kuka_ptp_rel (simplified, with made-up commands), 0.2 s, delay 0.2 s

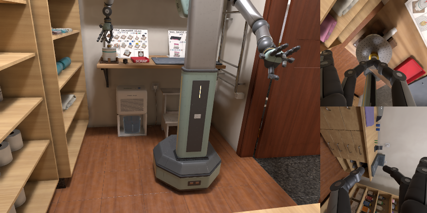R joints -41 24 -126 63 -4 -14 -58, -694 -148 1045, -92 25 -30, -32 -6 95, 44, tips 0 -31 145, 23 102 129, 0 30 147, -23 102 129. L joints 95 70 -116 65 -72 10 -138, 477 633 1039, 0 0 -100, 72 -70 0, 0, tips 0 9 145, 23 -96 135, 0 -7 146, -23 -96 135. Torso joints 915. Base. Camera -1509 469 1220, 92 -14 -37, -14 -99 4

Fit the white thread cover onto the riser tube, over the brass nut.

R: GRIP(44.1)
L: PTP_REL {A1 -0.02, A2 -0.02, A3 -0.01, A4 -0.05, A5 0.02, A6 0.03, A7 -0.02}
L: GRIP(23.4)
